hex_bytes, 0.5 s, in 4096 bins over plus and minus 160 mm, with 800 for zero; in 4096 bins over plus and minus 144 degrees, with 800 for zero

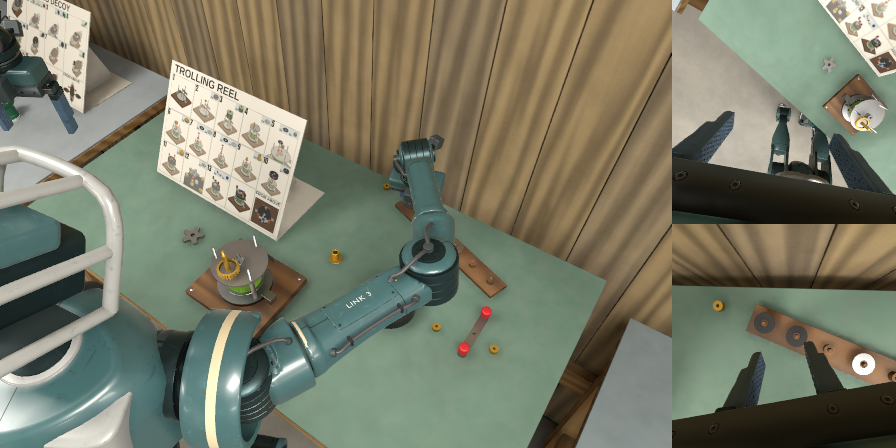R 157 896 819, 13 94 31, 93 -1 -36, 46. L -536 575 724, 0 100 0, 99 0 -11, 110. Base. Camera 990, -2 77 64, 100 3 0

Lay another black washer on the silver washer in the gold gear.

8498BA9878027FB7F9946800800800800800800000800800800
